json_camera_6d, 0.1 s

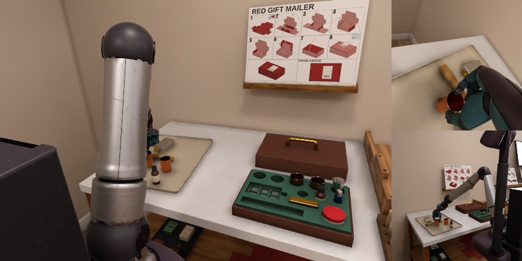R -194 91 1005, 6 92 39, -6 -38 92, 20, tips 15 22 124, 15 70 125, 7 43 70, -10 40 62, -21 39 56. Base. Camera 521, -7 -92 -39
{"arm": {"position": [-0.194, 0.091, 1.005], "rotation": [-0.996, 0.079, -0.035, -0.063, -0.384, 0.921], "gripper": 0.020, "thumb": [0.015, 0.022, 0.124], "index": [0.015, 0.070, 0.125], "middle": [0.007, 0.043, 0.070], "ring": [-0.010, 0.040, 0.062], "little": [-0.021, 0.039, 0.056]}, "base": [0.000, 0.000, 0.000]}

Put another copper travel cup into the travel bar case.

{"arm": {"position": [-0.186, 0.058, 0.986], "rotation": [-0.997, 0.076, -0.027, -0.054, -0.384, 0.922], "gripper": 0.005, "thumb": [0.015, 0.033, 0.122], "index": [0.016, 0.059, 0.122], "middle": [0.007, 0.043, 0.067], "ring": [-0.010, 0.040, 0.059], "little": [-0.020, 0.039, 0.055]}, "base": [0.000, 0.000, 0.000]}
